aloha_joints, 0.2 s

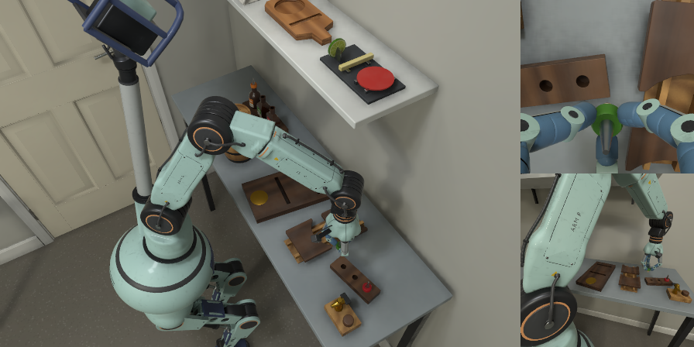R joints 29 15 100 6 56 -107, 405 -228 103, 1 0 -100, 27 96 0, 18, tips 0 -18 146, 15 9 146, -14 8 146. Torso joints 197. Base. Camera 83 -769 1176, 13 62 -77, 95 -29 -7
[0.512, 0.261, 1.744, 0.111, 0.970, -1.865, 0.13, 0.000, -0.018, 0.146, 0.015, 0.009, 0.146, -0.014, 0.008, 0.146, 0.197, 0.000, 0.000, 0.000]

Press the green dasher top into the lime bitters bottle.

[0.413, 0.181, 1.806, 0.091, 0.983, -1.756, 0.03, 0.000, 0.000, 0.137, -0.008, -0.004, 0.131, 0.009, -0.006, 0.130, 0.197, 0.000, 0.000, 0.000]
